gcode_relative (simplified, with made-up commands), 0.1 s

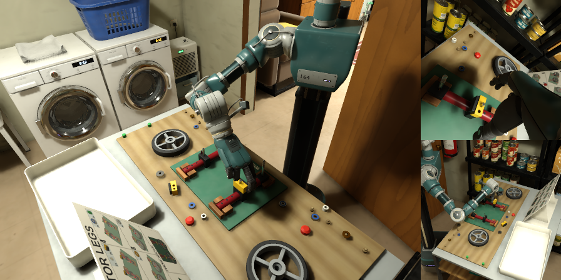R 554 -87 112, 0 0 -100, 46 89 0, 95, tips 15 -10 124, 23 101 125, 6 100 125, -10 40 66, -22 39 59. Base. Camera 1060 118 703, -67 -39 -64, -47 88 -5

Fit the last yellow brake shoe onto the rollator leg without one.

G91 G1 X5.0 Y-15.3 Z1.5 A0.0 B0.0 C-6.5 S74.6
M100 (thumb) 0.1 3.4 0.0
M100 (index) -0.1 -3.6 0.3
M100 (middle) -0.1 -4.1 0.1
